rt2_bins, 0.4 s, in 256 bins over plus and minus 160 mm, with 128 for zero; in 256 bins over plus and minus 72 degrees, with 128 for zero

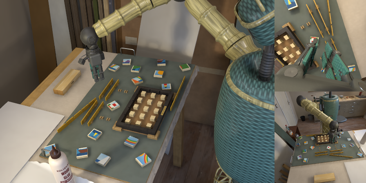R 823 -125 1144, -2 -1 -100, 72 -69 -1, 22. Base. Camera 86 961 2073, 34 -70 -63, -92 -38 -8

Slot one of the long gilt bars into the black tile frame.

0 183 189 61 128 128 165 205 128 128 128
